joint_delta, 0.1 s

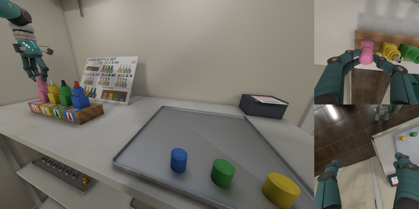R joints -16 141 45 87 -44 97 117, 398 -317 367, 0 0 -100, 0 100 0, 126, tips 0 -75 146, 12 74 147, -12 74 147. L joints 67 114 -87 53 -57 81 -116, 228 785 157, 0 1 -100, 37 -93 -1, 22, tips 0 21 145, 12 -19 147, -12 -19 146. Torso joints 474. Base. Head 39 20. Camera 180 59 207, 73 59 -34, 63 -78 0

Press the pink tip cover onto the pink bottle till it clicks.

R499502500499501500500500i500500500m500500500 L497496497496504498463485t500471486i500524489m500524489 B500500500
